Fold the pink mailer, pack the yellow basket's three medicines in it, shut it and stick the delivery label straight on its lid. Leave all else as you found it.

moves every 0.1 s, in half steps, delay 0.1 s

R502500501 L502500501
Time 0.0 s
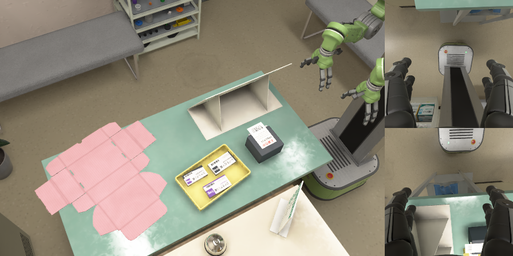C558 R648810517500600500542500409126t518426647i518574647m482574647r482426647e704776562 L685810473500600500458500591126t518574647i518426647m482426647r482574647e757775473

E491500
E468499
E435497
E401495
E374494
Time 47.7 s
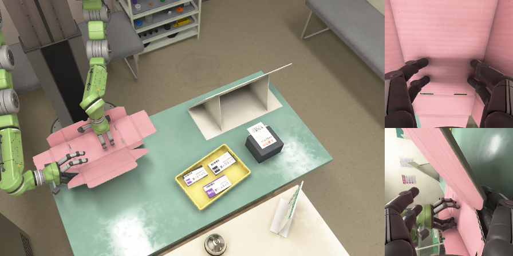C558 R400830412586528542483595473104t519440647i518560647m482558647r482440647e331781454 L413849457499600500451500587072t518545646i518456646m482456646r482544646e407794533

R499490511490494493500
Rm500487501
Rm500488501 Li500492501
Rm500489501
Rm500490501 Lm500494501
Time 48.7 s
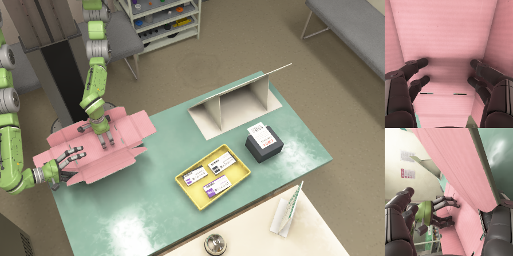C558 R400828413586527543487594468126t519426646i518574646m482570648r482426646e331782455 L412849457500600500451500587073t518545646i518456647m482455647r482545646e407794533

Rt500482489i500518488m500527483r500482489
Rt500482486i500523483m500530477r500480487 Lm500493500
Rt500486488i500518487m500525477r500484489 Li500491500
Ri500510493m500521479 Lm500494501
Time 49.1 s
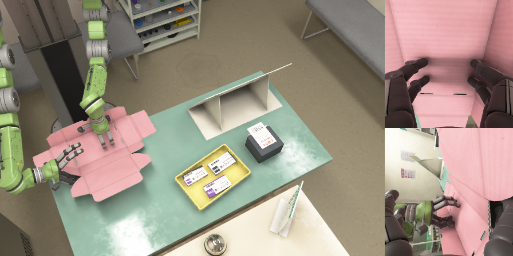C558 R400828413586527543487594468126t519404632i518597632m482596634r482404633e331782455 L412849457500600500451500587074t518544646i518455646m482455646r482545646e407794533

Rt500497497i500504497m500519480r500496497
Rm500518479 Li500492501
Rm500518479
R492508507493494496500i500502499m500518478
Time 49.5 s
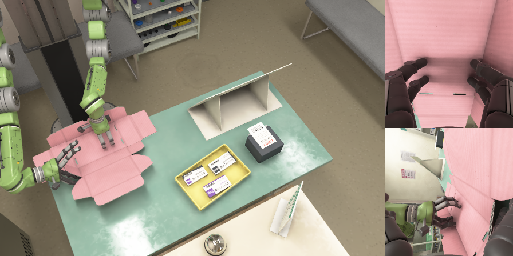C558 R401827413586527543487594468126t519399627i518601629m482599632r482397628e331782455 L412849457499600500451499587074t518544646i518454646m482454646r482545646e407794533

R483500520478486486500m500519477
R476494530468480479500i500501499m500518477e489522526 Le503500490
R474492534467478476500m500514481e489522526 Lm500495502
R474492534466476478500i500498502m500507488e494508512 Li500492501m500495502e503510490
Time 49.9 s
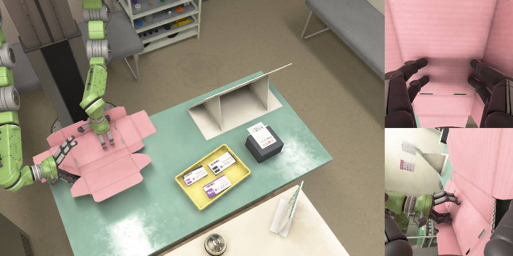C558 R397826418585525547501588452126t519399627i518604627m482612619r482397628e329785460 L412849457499600500451500587074t518544646i518455646m482455646r482545646e407794533

R476492533466476478500m500501494 Lm500495502
R476496535465476476500i500498501m500500495
R474500534467476476500i500496503m500500495 Li500492501
R473502531467476476500i500495504m500500495
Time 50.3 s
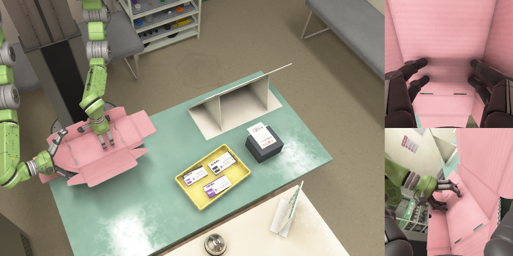C558 R390825425581524554522572434126t519399627i518604627m482612619r482397628e326787464 L412849457500600500451500587074t518544646i518454646m482455647r482545646e407795533

R473506531469476477500m500501494e494510508 Le504498488
R472510528469474477500m500501494e495504502 Li500493501m500496501
R469516525469472477500m500501494e497490492
R468520524471472478500m500501494e497474483 Li500494501e504498488
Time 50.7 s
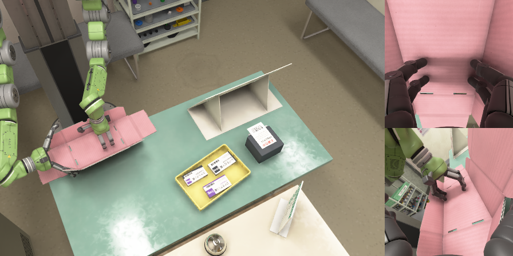C558 R384827431575525561543551426126t519399627i518602628m482612619r482397628e325787465 L412849457500600500451500587075t518544646i518454647m482454647r482545646e407794533

R466522523471474478500m500501494 Lm500497501
R466526523472474479500m500498498
R468530519472476479500m500493506 Li500494501
R473532513474480480500m500492507
